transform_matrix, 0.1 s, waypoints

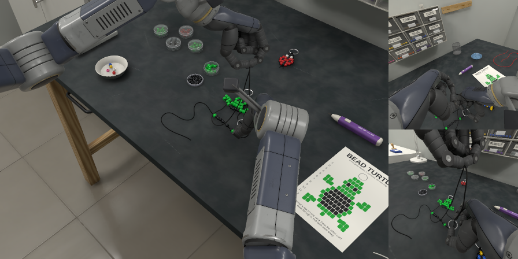R 604 35 54, -13 48 -87, 97 26 0, 10, tips 18 28 107, 18 64 108, 6 44 68, -10 41 61, -21 41 55. L 627 45 192, -11 -41 -91, -97 26 0, 0, tips 17 -41 106, 21 -50 108, 6 -45 63, -10 -43 56, -22 -42 51. Camera 130 -332 711, 45 49 -75, 71 -70 -4
right matrix: -0.224 0.966 -0.129 0.604 0.836 0.259 0.483 0.035 0.500 0.000 -0.866 0.054; gripper: 0.010; thumb: 0.018 0.028 0.107; index: 0.018 0.064 0.108; middle: 0.006 0.044 0.068; ring: -0.010 0.041 0.061; little: -0.021 0.041 0.055
left matrix: -0.235 -0.966 -0.106 0.627 -0.876 0.258 -0.408 0.045 0.422 -0.003 -0.907 0.192; gripper: 0.000; thumb: 0.017 -0.041 0.106; index: 0.021 -0.050 0.108; middle: 0.006 -0.045 0.063; ring: -0.010 -0.043 0.056; little: -0.022 -0.042 0.051

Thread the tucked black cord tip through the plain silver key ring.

right matrix: -0.229 0.965 -0.130 0.604 0.837 0.263 0.479 0.035 0.496 0.001 -0.868 0.054; gripper: 0.000; thumb: 0.018 0.030 0.105; index: 0.019 0.059 0.106; ring: -0.010 0.042 0.059; little: -0.021 0.040 0.054
left gripper: 0.001; thumb: 0.018 -0.046 0.104; index: 0.020 -0.047 0.105; little: -0.021 -0.042 0.051
